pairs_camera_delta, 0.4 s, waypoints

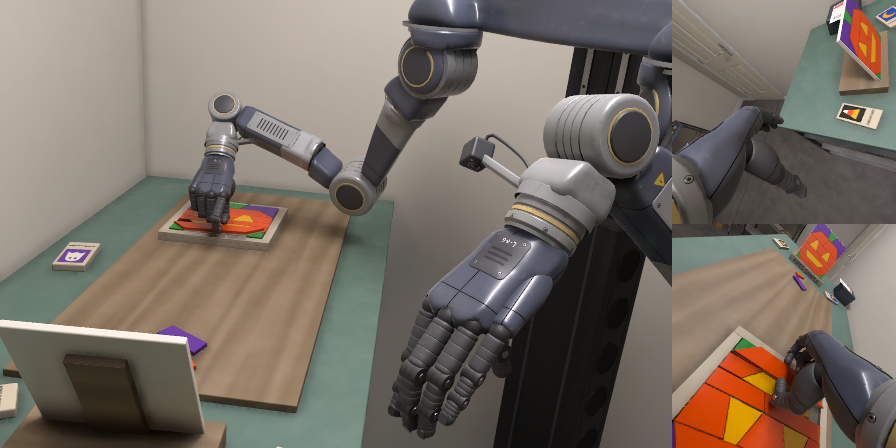R -221 11 1315, -6 95 30, -7 30 -95, 14, tips 18 26 107, 17 66 109, 6 45 63, -10 43 56, -22 42 51. L 100 134 575, -7 93 35, 80 -16 58, 96, tips 15 12 123, 21 -106 124, 4 -106 125, -13 -107 122, -28 -104 102. Base. Camera 517, 7 -94 -35

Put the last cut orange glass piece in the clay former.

R: position x=+3 y=+1 z=-46 rotation rx=-0.5 ry=+13.1 rz=+4.8 grip=+6 thumb thumb_x=+0 thumb_y=-4 thumb_z=+0 index index_x=+0 index_y=+6 index_z=-1 middle middle_x=+0 middle_y=-1 middle_z=+6 ring ring_x=+0 ring_y=-2 ring_z=+4 little little_x=+1 little_y=-3 little_z=+4 | L: position x=+0 y=+0 z=+0 rotation rx=+0.0 ry=+0.0 rz=+0.1 | base forward=+0 left=+0 turn_left=+0.0
